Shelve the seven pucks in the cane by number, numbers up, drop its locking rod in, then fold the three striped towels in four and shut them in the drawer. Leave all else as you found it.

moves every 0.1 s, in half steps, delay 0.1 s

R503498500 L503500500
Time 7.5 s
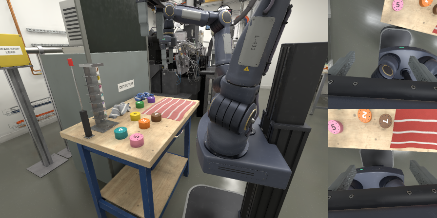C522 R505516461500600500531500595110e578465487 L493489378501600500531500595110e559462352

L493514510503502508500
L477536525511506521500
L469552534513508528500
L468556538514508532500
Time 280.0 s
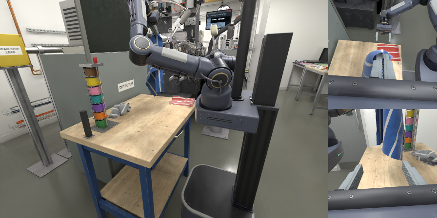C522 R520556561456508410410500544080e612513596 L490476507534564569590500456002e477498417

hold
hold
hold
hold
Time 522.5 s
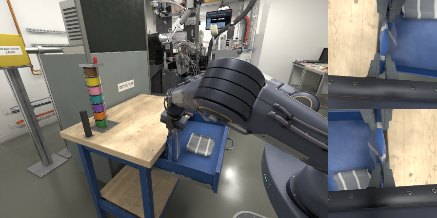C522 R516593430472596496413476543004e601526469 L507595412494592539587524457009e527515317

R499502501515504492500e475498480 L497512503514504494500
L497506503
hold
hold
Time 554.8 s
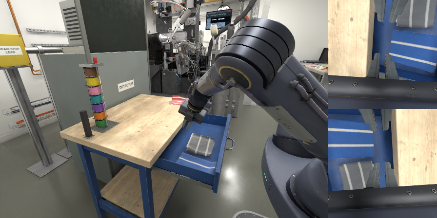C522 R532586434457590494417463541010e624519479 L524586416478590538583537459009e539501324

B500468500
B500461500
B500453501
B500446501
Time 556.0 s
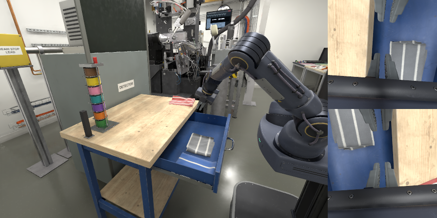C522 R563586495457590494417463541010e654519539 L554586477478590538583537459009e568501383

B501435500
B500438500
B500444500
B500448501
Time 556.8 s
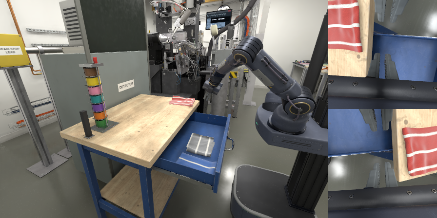C522 R585586541457590494417463541010e676519586 L576586523478590538583537459009e591501430

B500485500
hold
hold
hold
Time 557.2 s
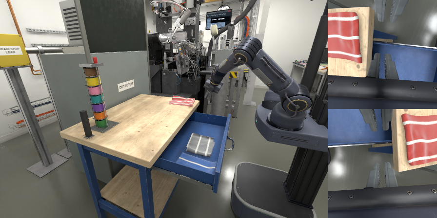C522 R587586546457590494417463541010e678519589 L579586528478590538583537459009e593501434

hold
hold
hold
hold
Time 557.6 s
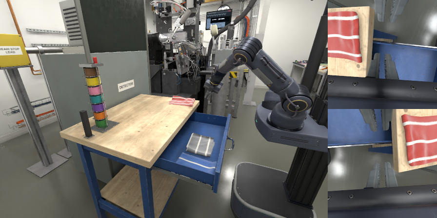C522 R587586545457590494417463541010e678519589 L578586528478590538583537459009e593501434

R471504511 L469504510
R439508525 L437508521
R423512530 L422512526
R428510529e447538495 L425510526
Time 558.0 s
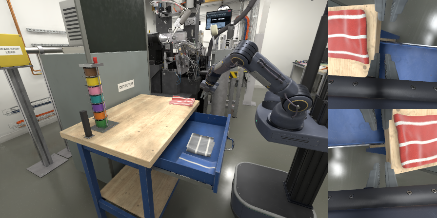C522 R576588550457590494416463541010e670524588 L567588532478590538583537459009e589507437

R430508528e449540494 L429508524
R430508528e449536488 L429510524
R430510528e450532484 L427510526
R432510527501502501500e450532481 L432508524
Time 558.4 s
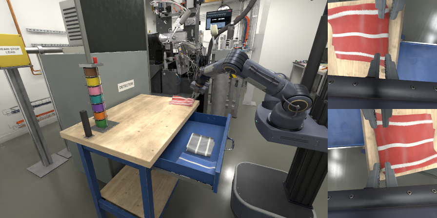C522 R560590556457590494416463541010e659532586 L551591537478590537583537459009e583517442

R458504516 L458504516
R487500505
hold
hold
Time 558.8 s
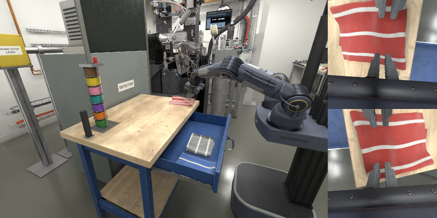C522 R555591559457590494417463541010e655534584 L545591540478590538583537459009e582520445

hold
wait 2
L501498501
hold
L501498499
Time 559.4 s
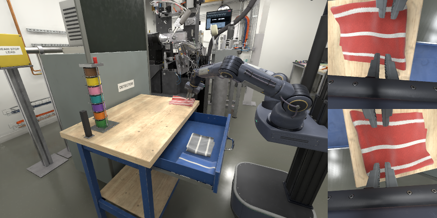C522 R555591559457590495417463541010e655534585 L545591540478590538583537459009e582520445

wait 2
R492506506500494500500 L495508506500494500500
R482516514500488500500 L489520512500488500500
R478522515500486500500 L489524515500486500500
R479520514500486500500 L491522510500486500500
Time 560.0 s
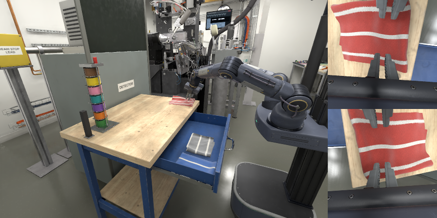C522 R553593560457590493415463538010e654536584 L544593541477590537585537463009e582522447

R486518509 L495518506
R493518505500496503500 L499518501
R499516501 L500514500
R501514501 L500512500
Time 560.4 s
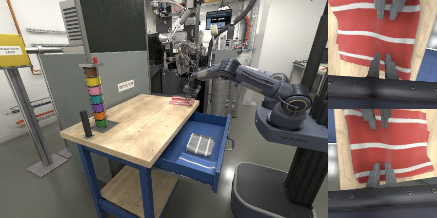C522 R549598563458590489413463532010e651541584 L542598543475590535587537468009e582524451

R501512499 L501510499
R501512499 L501510499
R501508499 L501506499
hold
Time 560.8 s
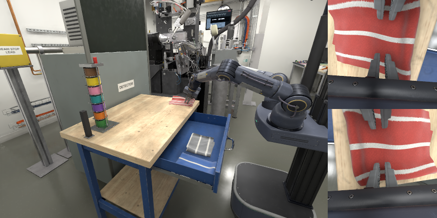C522 R549600563457590489413462531010e651542584 L542601543475590535587537468009e582525451

hold
R510502495501502499500 L507500495
R517502491 L512500492500502500500
R519502491500504500500 L515500489500504500500
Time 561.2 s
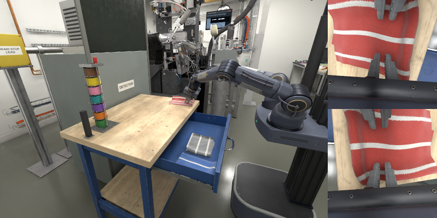C522 R550601563457590490413462532010e652542584 L543601543474590535587537468009e582525451

R519502491e507502507 L515500492500504500500
R519502491499504499500e506502505 L515500492500504500500
R519502491499504499500e509498505 L515500492500504500500
R519502491500504500500e509496505 L517500491500504500500
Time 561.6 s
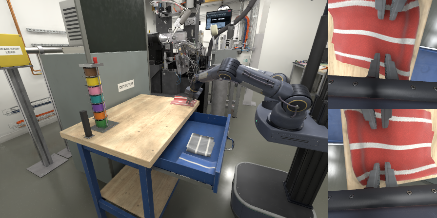C522 R553601561457590491414462534010e654541586 L546601542475590536586537466009e582523449

R518502489500504500500 L515500492500504500500
R518502489 L515500492500504500500e495504490
R519502491501504499500 L515500492500504500500
R519502491 L515500492
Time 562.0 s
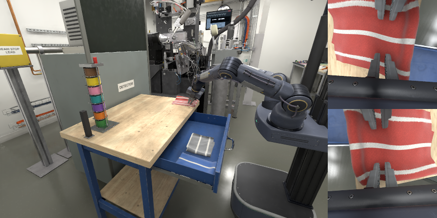C522 R557601559456590492415462536010e657539587 L549601540476590537585537463009e582522447

R519502491499504499500 L514500491500504500500
R519502491499504499500 L514500491
R519502491500504500500 L515500492500504500500
R518502489500504500500 L515500492500504500500
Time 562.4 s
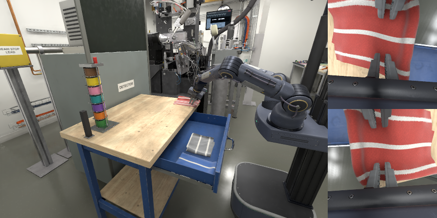C522 R560601558456590493416462539010e659537588 L552601539477590537584538461009e582521445

R518502489 L515500492500504500500
R513502495500502497500
R507502498
L501500499
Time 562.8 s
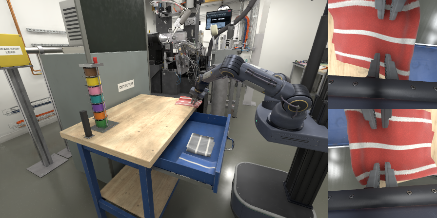C522 R563601556456590494417462541010e661535588 L554601537478590538583538459009e582519444

R503502500500500500500
hold
R504498498 L503498500
R504482498503500503500 L504482498502500504500
R506464497505500507504e513482501 L507464495505500507504
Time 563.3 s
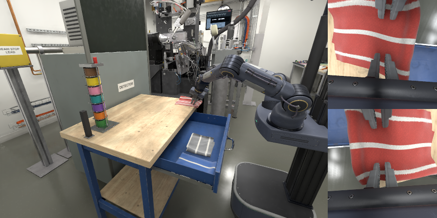C522 R564601556456590494417462541010e661535588 L554601537478590538583538459009e582519443

R517456491506500514500e526474505 L515454492506500514500
R526462486509500519511e536466506 L526460486509500519512
R537472480512500525500e543462504 L539470481512500525500
R544482475514500526519e545464504 L544482475513500528507
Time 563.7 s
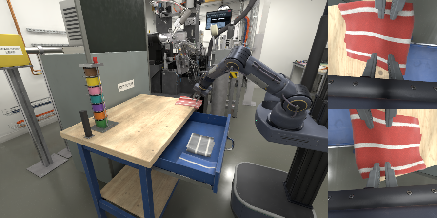C522 R568592554446584500422450538015e667528589 L558592535467584543578550462021e587510440

R547490475514500529500e540474504 L548490474514500529500
R544498475514500529514e530494509 L546500474514500529515
R544516475514500529500e518528519 L541518476514500529500
R543534477515500530517e508566529 L539534479515500530517
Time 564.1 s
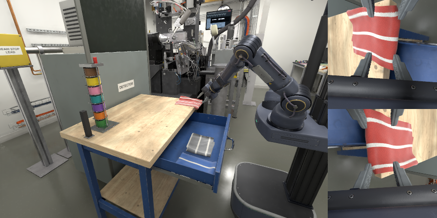C522 R579592548427568509437429531043e676525591 L569593529448568552562572468043e595500440

R537550480515500530500e499600534 L537548483517500529500
R533554482514500529500 L535552486515500528500
R519532488508500518500 L522532493511500518500
L508510497
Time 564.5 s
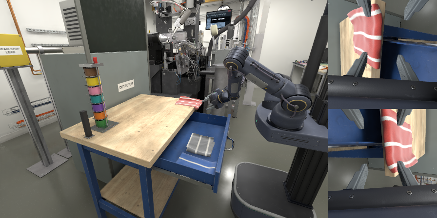C522 R586602545416553514451416524060e676542596 L576602526438553558549584475060e587511445

R500498497501500501500
R500498497
hold
R499498499500500500505 L499498499500500500504
R490500502 L490500502
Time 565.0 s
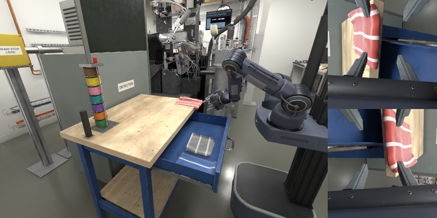C522 R586602545416552515452415524060e676545597 L576602526437552558548585476060e586514447

R482504502500500500503 L480504504500500500503
R478506504 L479506505
R476504505 L479504505
R478502507 L479502508
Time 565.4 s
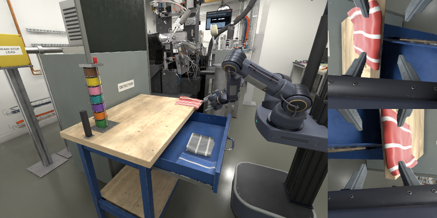C522 R581603546416552515452415524063e674546596 L572603527437552558548585476064e585515446

R478502507 L478502509
R479502508 L479500508
R478500509 L478498507
R479498511 L478498509
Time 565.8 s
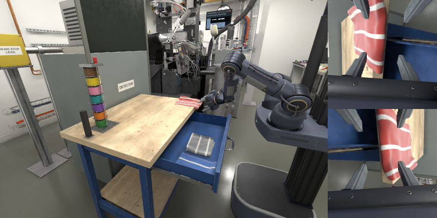C522 R577604547416552515452415524063e672546596 L568604529437552558548585476063e585516446

R479496511501500501500 L478498509
R478496509 L478498509
R478498509 L478498509
R478498509 L479498511
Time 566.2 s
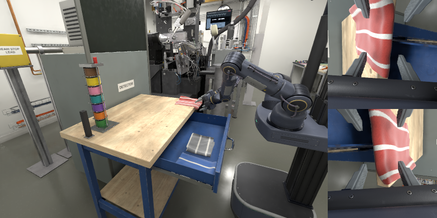C522 R572604550415551515453415523063e670546595 L562604532437552558548585476063e584516446

R481498509 L481498509
R489498503 L487498505
R497498500
hold
